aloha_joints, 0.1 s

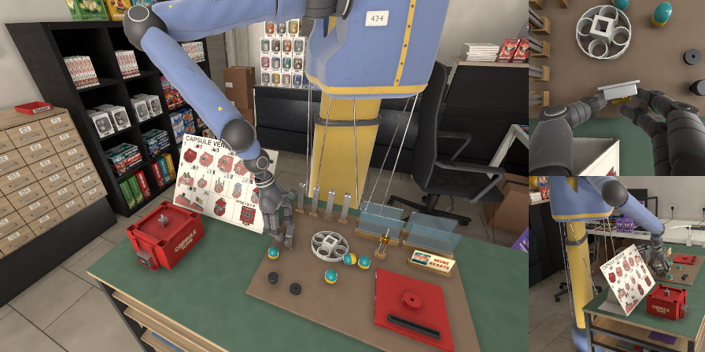R joints 70 71 -114 119 -36 -13 152, 505 -354 61, 10 33 -94, 89 -45 -6, 32, tips 0 -28 175, 15 39 179, -15 15 173. Torso joints 920. Base. Camera 1083 -393 650, -84 -4 -55, -3 100 -2
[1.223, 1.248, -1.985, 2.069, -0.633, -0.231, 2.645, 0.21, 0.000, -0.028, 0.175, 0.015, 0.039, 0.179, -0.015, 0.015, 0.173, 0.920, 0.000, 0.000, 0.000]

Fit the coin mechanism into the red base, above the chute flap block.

[1.255, 1.270, -1.962, 2.080, -0.686, -0.198, 2.639, 0.12, 0.000, -0.019, 0.173, 0.015, 0.020, 0.175, -0.015, 0.019, 0.175, 0.921, 0.000, 0.000, 0.000]
